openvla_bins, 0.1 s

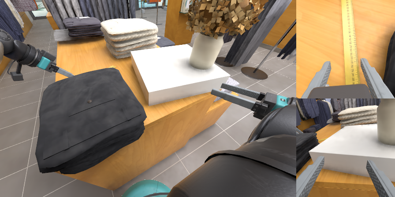R 233 -30 351, -67 -40 63, 74 -27 62, 80. L -349 -103 512, 30 25 92, 83 41 -38, 56. Camera 358, 0 -68 -73

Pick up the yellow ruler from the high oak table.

128 128 128 128 128 128 255 133 129 135 128 129 129 179
